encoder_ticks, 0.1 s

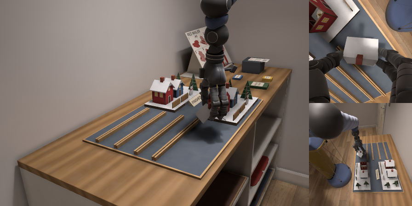R joints 104 27 -120 124 -68 -6 46, 609 -105 106, 8 -7 -99, -74 67 -11, 80, tips 0 -52 177, 15 50 178, -15 50 178. Torso joints 778. Base. Camera 197 791 513, 55 -75 -37, -81 -58 -4
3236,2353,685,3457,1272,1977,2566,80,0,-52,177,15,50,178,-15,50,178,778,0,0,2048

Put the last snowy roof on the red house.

3267,2398,674,3471,1281,1988,2429,65,0,-42,176,15,42,177,-15,42,177,778,0,0,2048
